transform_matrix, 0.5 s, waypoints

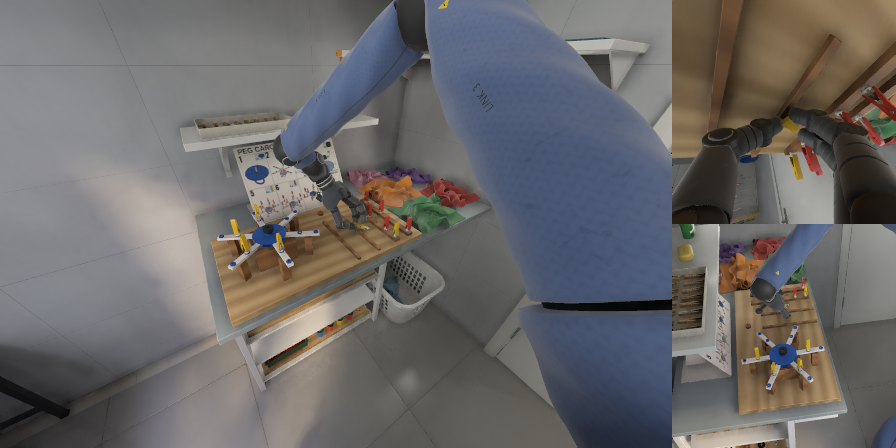R 782 -199 49, -15 -53 -84, 71 -65 28, 12, tips 0 -12 174, 15 15 175, -15 30 178. Base. Head -10 35. Camera 143 -18 516, 80 -14 -58, -17 -99 0
matrix: 0.690 0.708 -0.152 0.782 0.549 -0.648 -0.527 -0.199 -0.471 0.281 -0.836 0.049; gripper: 0.012; thumb: 0.000 -0.012 0.174; index: 0.015 0.015 0.175; middle: -0.015 0.030 0.178
base: 0.000 0.000 0.000
head: -0.171 0.610

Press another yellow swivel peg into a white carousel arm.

matrix: 0.688 0.710 -0.152 0.781 0.551 -0.646 -0.528 -0.199 -0.473 0.279 -0.835 0.071; gripper: 0.000; thumb: 0.000 -0.003 0.170; index: 0.015 0.002 0.170
head: -0.169 0.611
